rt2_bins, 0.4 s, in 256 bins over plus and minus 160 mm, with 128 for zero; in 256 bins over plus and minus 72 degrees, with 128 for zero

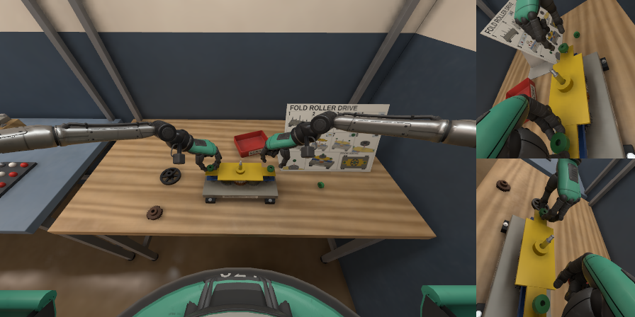R 464 -126 162, -1 -1 -100, 42 91 -1, 29, tips 15 16 124, 15 77 125, 6 43 74, -10 40 66, -22 39 60. L 467 106 132, -2 -1 -100, -41 91 0, 20, tips 15 -28 124, 24 -63 125, 6 -62 125, -10 -43 56, -22 -42 51. Base. Head 0 47. Camera 91 0 605, 66 0 -75, 0 -100 0

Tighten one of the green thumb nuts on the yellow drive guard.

0 128 128 128 128 128 128 142 128 118 129 131 139 129 127 134 147 128 128 128 128 128 128 128 128 128 128 128 128 242 127 128 128 128 128 128 128 128 128 128 128 128 128 128 128 128 128 128 128 128
